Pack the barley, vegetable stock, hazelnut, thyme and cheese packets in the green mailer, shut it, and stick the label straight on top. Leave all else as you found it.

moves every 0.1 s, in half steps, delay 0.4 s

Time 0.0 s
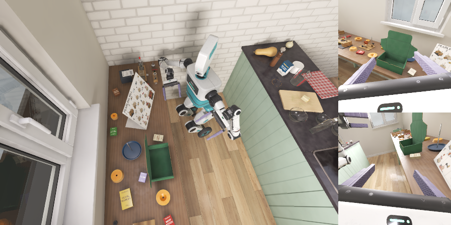C561 R508796450512527404406534498128e482810580 L554753355414522453448471581128e633809372

hold
R500496500 L500498500
R500488500e500488500 L500488500e500488500
R500478500e500476500 L500476500e500476500
R500468500e500468500 L500468500e500468500
R500458500e499462497 L500460500e501458498
R500452500e497456497 L500452500e499452497
R500454500e499456497 L500454500e499454497
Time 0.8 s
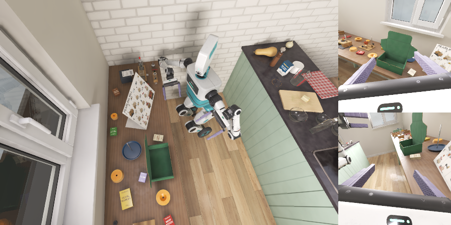C561 R508794450512526404406534498128e481809580 L554751355414522453448471581128e633807372

R500460500e500460500 L500460500e500460500
R500462500e500462500 L500462500e500462500
R500464500e502462501 L500464500e500464500
R500462500e502460501 L500462500e500462500
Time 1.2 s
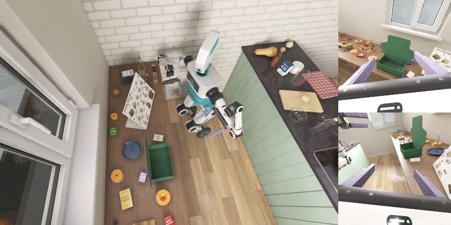C561 R508784450512526404406534498128e481800580 L554741355414522453448471581128e633798372

R500460500e500460500 L500460500e500460500
R500462500e500462500 L500462500e500462500
R500462500e500462500 L500460500e500462500
R500460500e500460500 L500460500e500460500
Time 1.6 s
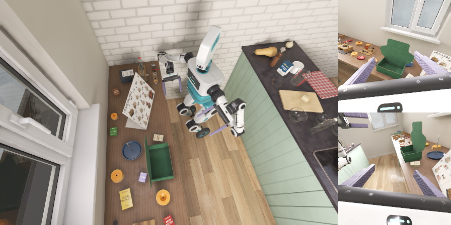C561 R508775450512527404406534498128e481791580 L554732355415522453448471581128e633789372

R500460500e500460500 L500460500e500460500
R500462500e500462500 L500462500e500462500
R500464500e500464500 L500464500e500464500
R500466500e502464501 L500466500e500466500
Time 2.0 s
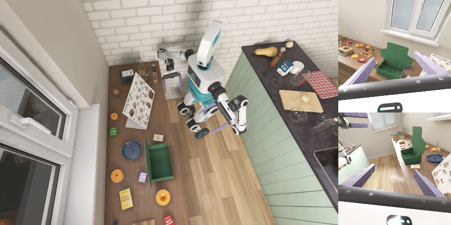C561 R508766450512527404406534498128e481782580 L554723355414522453448471581128e633780372

R500462500e502462501 L500462500e500464500
R500460500e500460500 L500460500e502460501
R500462500e500462500 L500462500e502464501
R500472500e503466503 L500472500e501472503
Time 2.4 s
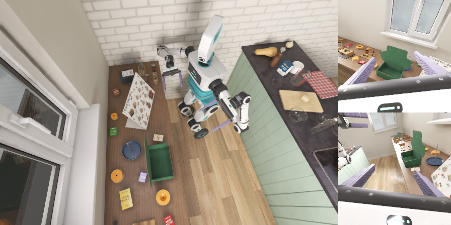C561 R508758450512527404406534498128e481774580 L554715355414522453448471581128e633772372

R500482500e505476504 L500482500e500484504
hold
hold
hold
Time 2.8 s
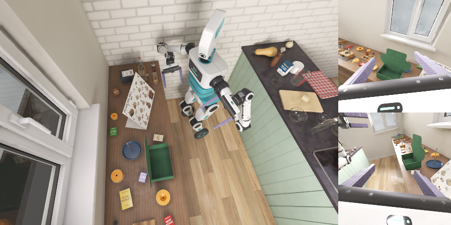C561 R508749450512526404406534498128e481765580 L554706355414522453448471581128e633763372

hold
hold
R491480509503508499500
R481458518505518498500
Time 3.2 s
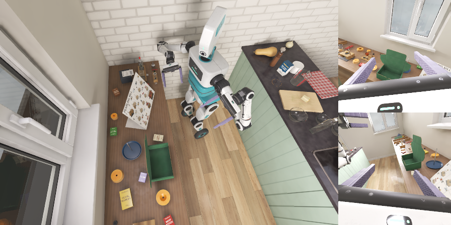C561 R508748450512527404406534498128e482762580 L554705355414522453448471581128e633761372

R469436530511528496500
R456422542516538494500
R448424551519546493500
R443436555521552492500
R443452562521554492500e495398482
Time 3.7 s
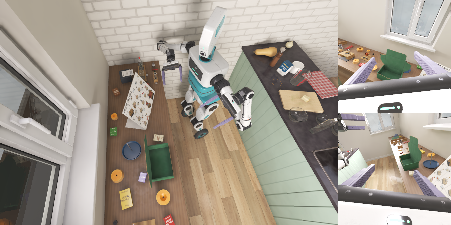C561 R506744452506528404406535505128e480759580 L554705355414522453448471581128e633761372

R442468563521554492500e503408484
R442484563521554492500e507422481
R444496564521554492500e508432482
R446502565521554492500e519428498
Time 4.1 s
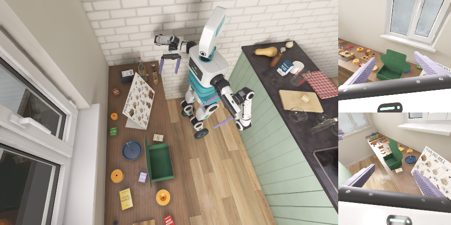C561 R495728463476542412416536540128e476739576 L554705355415522453448471581128e633761372

R448506569521554492500e531420510
R450510569521554492500e536424512
R450514569521552492500e536432508
R451524568521552492500e534442503
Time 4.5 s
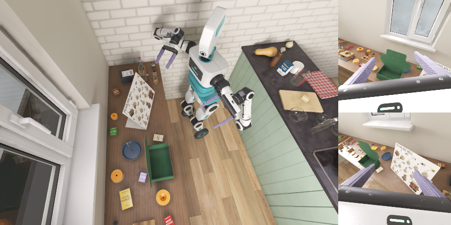C561 R483723478447556436443532576128e478721573 L554705355415522453448471581128e633761372

R455536569520552494500e531450499
R457548568520552494500e529456496
R462552562519546493500e525460489
R472544546516536494500e517470488
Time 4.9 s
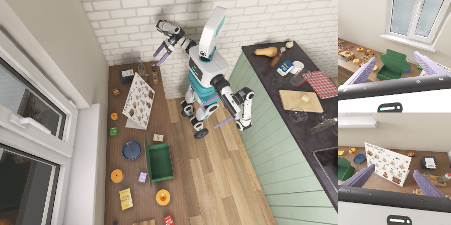C561 R471725493432568472480520596128e485705575 L554705355415522453448471581128e633761372

R481534531511524496500e512480488
R491518515505512498500e507490494
R497504505
hold
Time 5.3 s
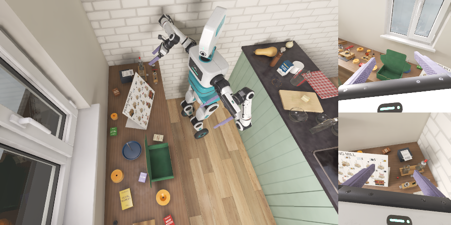C561 R462735508432573510520505598128e491695574 L554705355415522453448471581128e633761372

hold
B501500499
B509500490
B524500475
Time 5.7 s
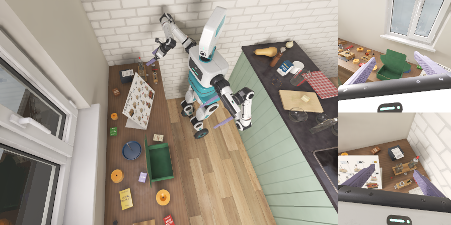C561 R459739512435573521531500595128e493692573 L554705355415522453448471581128e633761372

L492502498 B539499460
R492506498 B548498449
B552497445
L499498502 B549497448
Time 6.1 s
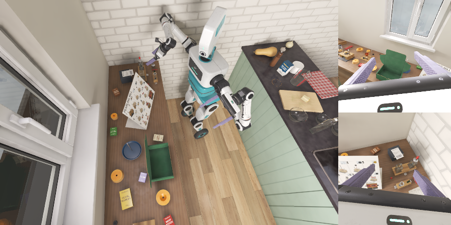C561 R459739514435573522532500595128e492692573 L552705355414522454449471581128e630761371

B539498458
B525499473
L511498501
R507496499
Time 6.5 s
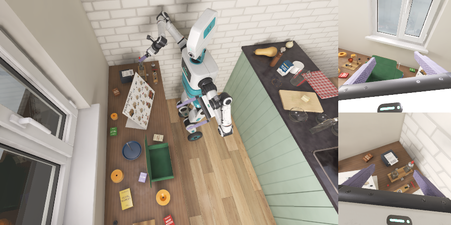C561 R443740525439573531545500589128e486692579 L512705354408522467462471588128e592761359

hold
hold
hold
hold
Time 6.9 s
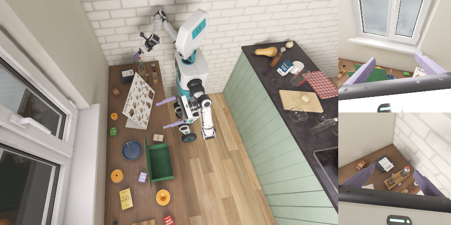C561 R434740533443574536553500585128e482692583 L486705357406523475470471591128e568761354

hold
R479498488500490500500e504496500 L477504507500506504500
R454498472500478500494e506494501 L449510514503514508500
R430500456501466498500e496504500 L424514522503524512500
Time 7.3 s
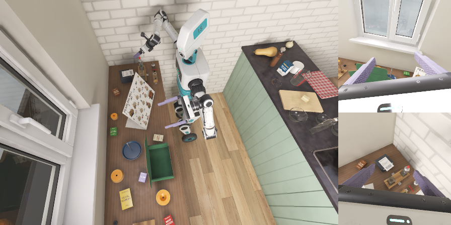C561 R435740532442573536553500585128e482692583 L489705357406522475469471591128e570761355

R413506446501456498490 L406516527503530517500
R403520442498452499500 L395520531504534520500
R403532442498452499496 L392520534504534520500
R412548444498454499500 L392522534504534520500
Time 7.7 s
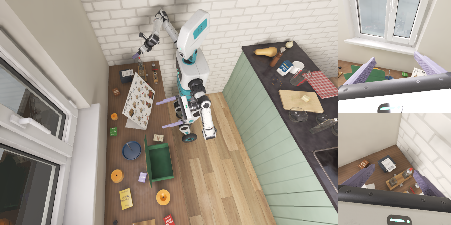C561 R430739530440573531546500589128e483691583 L483706358404520480475470592128e570763355

R419564447499458502500e471544502 L395528531503532517500
R428578456499462502500e473544501 L397538527499528511500
R441584461498468499500e471548500 L403546523497524505500
R457576474498476499500e476542500 L425546514497518501500
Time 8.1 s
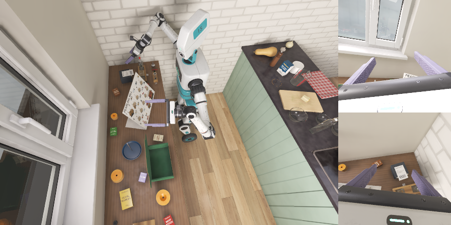C561 R410743517434575509513499599116e477698583 L461710365400507505502465594128e569768357

R473562481499484502500e485532500 L446542508495510496500e484452486
R480554486499488502500e487528499 L455538508494508493500e487444485
R478554485498488499500e486528496 L458540505494506493500
R476556485498488499500 L460544501493504490500e472480494
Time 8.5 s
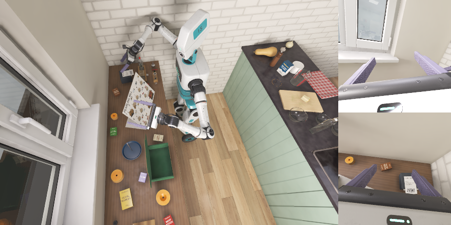C561 R394759507435575491485499599116e470708582 L438719372404499528526466590128e565762354

R478554485500488500500 L462550500492504488500e461514499
R480552486500488500500 L462552502491502487500e447532504
R474562484500486500500 L457564502488502483500e446530506
R466584478500482500500 L451586501483500475500e439522507
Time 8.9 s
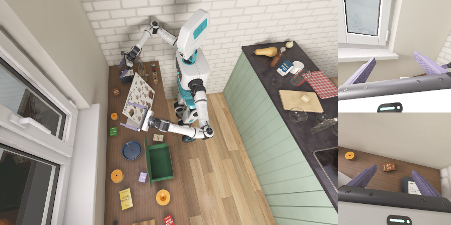C561 R388772504436575483474499597116e466714581 L427728374406504534531468589128e560752351

R462596473498480499500 L446604497480496467500
R461594475498480499500 L445610494479496464500
R467580480499482502500 L448610493478496466500
R476558485499486502500 L451610493477496465500
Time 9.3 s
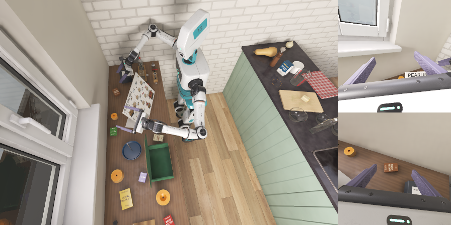C561 R383785500438575477464499593116e463720579 L418740374408516536530472591128e550757352

R485536489500492500500 L451608493477496465500
R494514495 L451606493478494466500
L450606494479494468500
L448602502483496475500
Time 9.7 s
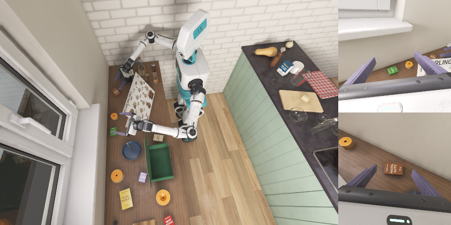C561 R375806495443575468451500587116e458732573 L406764373415545529522480595128e533761355

L447598511487498481500
L446592517492498490500
L451576519497498497500
L464554516
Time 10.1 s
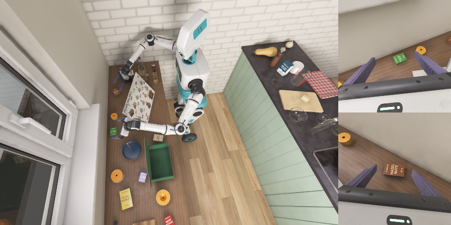C561 R373810494444576466448500585116e457735571 L395788372430569517515491598128e515761364

L477532511
L491514505
hold
hold
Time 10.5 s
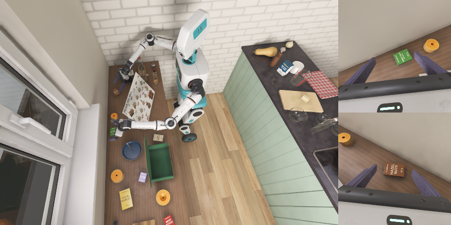C561 R373810494444576466448500585116e457735571 L383808375437577512514496599128e500763376

hold
R489524495 L495518506
R478546490e488526468 L491538514
R475558486e487528461 L492550518498500499500
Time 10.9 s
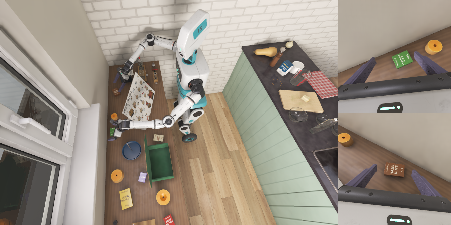C561 R373810494444575466448500585116e457735571 L381812377437577512514496599128e498764379

R477558487500500500496 L492550516
R481552489 L494546513
R486540491 L496536509500498500496
R493522497499500502500 L499520497499496502500
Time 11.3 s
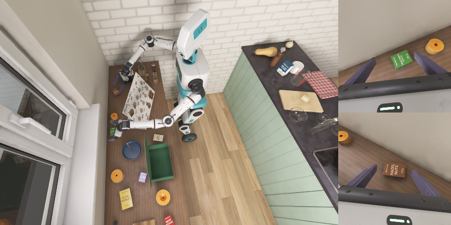C561 R370815493444576466448500585116e456738568 L380816378437577512513496599128e497765380

R498506499499500502496 L501506487497492501500
L504500482497490501500
R500500500500500500496 L503500479497488501496
L503502479496488500500
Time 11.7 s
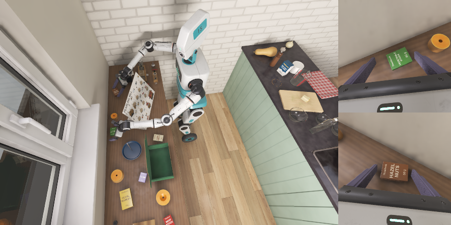C561 R366827490444576466448500585112e454746560 L378826381437577511513497599128e495769384

R500500500500500500496 L503500484496490498496
R500500500 L502500492
R500500500500500500496 L499500497500498500496
L500500500
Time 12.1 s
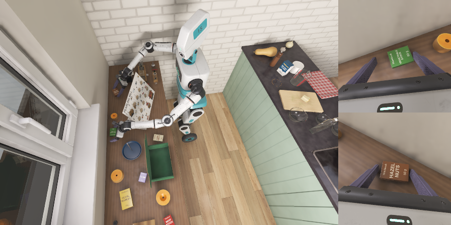C561 R366827490444575466448500585104e454746560 L379827378436576505506499600120e497770383

R500500500500500500496 L500500500500500500496
hold
R500500500500500500496 L499500502500500500496
hold
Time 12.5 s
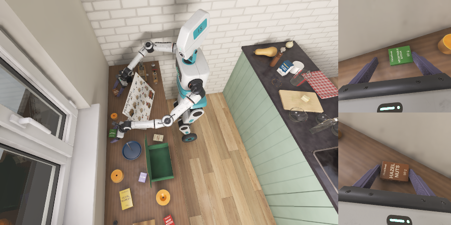C561 R366827490444575466448500585096e454746560 L379827375436577500501500600112e497769383

R500500500500500500496 L500500500500502500496
hold
R500500500500500500497 L500498500499500502496
hold
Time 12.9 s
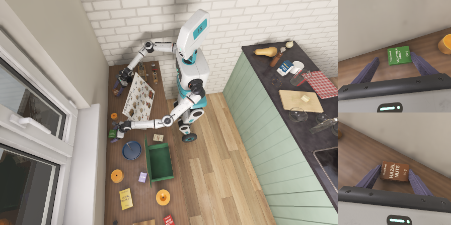C561 R366827490444575466448500585088e454746560 L379827375436577500501500600104e497770383

L500502500500500500496
hold
L500500500500500500496
hold
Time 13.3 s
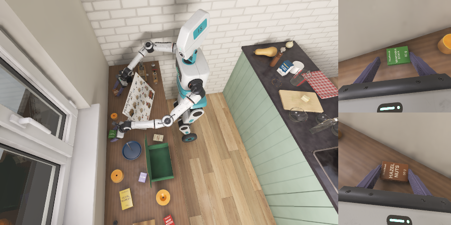C561 R366827490444575466448500585084e454746560 L379827376435576501501500600096e497770382

L501500498500500500496
L500500500
L500500500500500500496
hold
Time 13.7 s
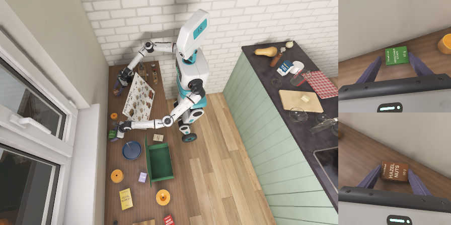C561 R366827490444575466448500585084e454746560 L379827376435576501502501600088e497770382

L500500500500500500496
hold
L500500500500500500496
hold
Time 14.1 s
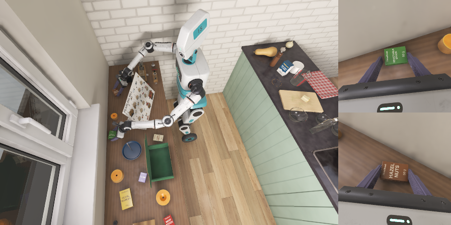C561 R366827490444575466448500585084e454746560 L379827376435576501502501600080e497770382

L500500500500500500496
hold
hold
hold
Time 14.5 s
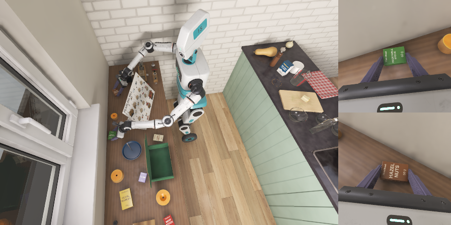C561 R366827490444575466448500585084e454746560 L379827376435576501502501600072e497770382

R504476502 L506480492
R506450505 L513454482
R511418505500498500500 L523424475
R518400504501496498500 L531404477
R522390499503494497500 L536394484501500498500
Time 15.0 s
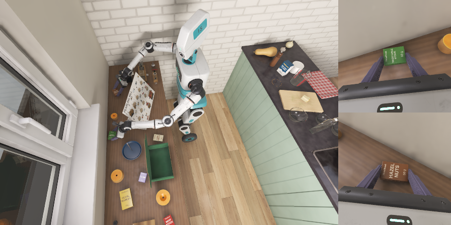C561 R366827490444575466448500585084e454746560 L379827376435576501502501600070e497770382

R528390493503492497500e512436521 L540392494
R531390490505490498500 L543394502
R536392488505488498500 L543394507500498500500
R542394484503488497500 L541394521500494500500
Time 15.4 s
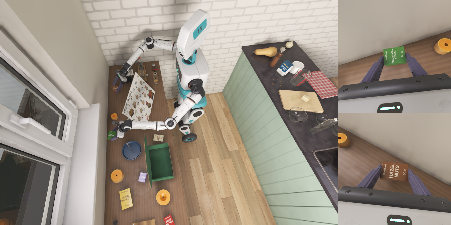C561 R368811491444576465447500585084e456737566 L384812371435576500501501600070e502765374

R550398482501488498500 L536396537501488498500
R563406478496488498500 L528406553501478498500
R574414475491488496500 L523414568502470501500
R584426471485488495500 L521420578500468500500
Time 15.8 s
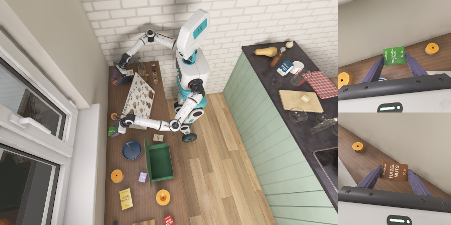C561 R375787489448578464440498580084e459724570 L393788370436576500500501600070e509757366

R594438469482490496500e526478539 L522422581501466498500
R600448465480490495500e525482536 L528424581500464500500
R604456462480490495500e523490535 L538428579500462500500
R609470460482490496500e520492527 L549434576501462498500e461426546
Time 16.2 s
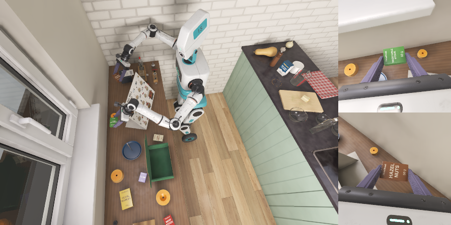C561 R387768485452578459434499575084e463716575 L400769379436577492488501599070e506750366

R609484460486492498500 L559438573501462498500e480400539
R608502457492492498500 L571444570502462501500e490392540
R605516454500492500500 L579450567502462501500e507378541
R601534454505492503500 L581458562501462498500e525368547
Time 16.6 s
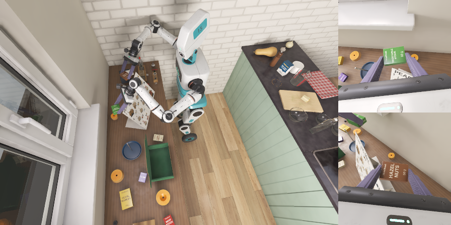C561 R411753476459571443428513568084e469712583 L407750399442576473458500591070e494740377

R595548456509492504500 L580464555501464498500e533378553
R590558458514494504500 L562470542503472499500e530410545
R587560459515494505500 L542480528503482499500e522444532
R584560457514494504500 L521492512503490499500e512474517
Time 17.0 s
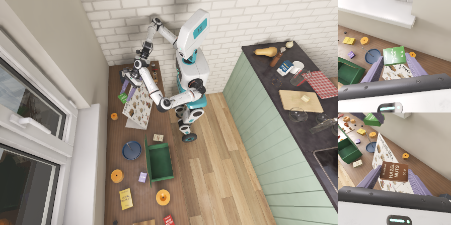C561 R435753467462568437424517563084e471708584 L422737415452576457434500575070e492715386

R577556463514496504500
R559542472509496504500
R540528481505496503500
R519514491
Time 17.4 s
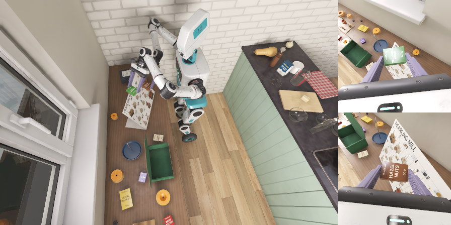C561 R453763458463571441421509561084e467701569 L435731424461576448420500560070e498695396

R505504498
hold
hold
B499500499
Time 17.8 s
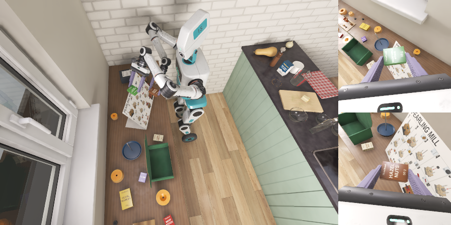C561 R469774450462575446419501558084e465698551 L437730425463577448418500558070e499694397

B499500494
B498500487
B497500480
B497500474
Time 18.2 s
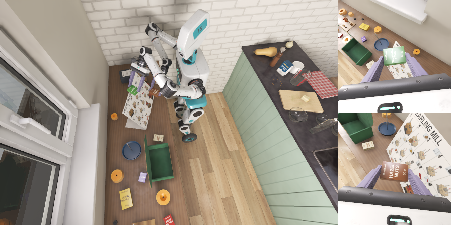C561 R470775450462575446419501558084e465699550 L437730425463577448418500558070e499694397

L501498503 B496500468
B495500462
R501500503502502501500 B494500456
L501500503 B493500450
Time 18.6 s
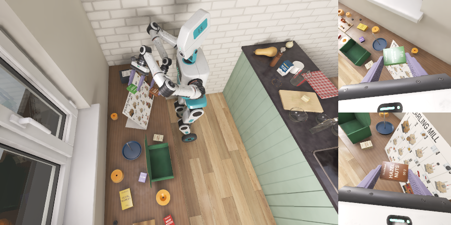C561 R469775453460575448421501561084e468699554 L435731429461577449421500561070e496694399

R500498500500500500500 L499500502499502502500 B493501445
B492501440
L500500500500500500500 B492501435
B491500432
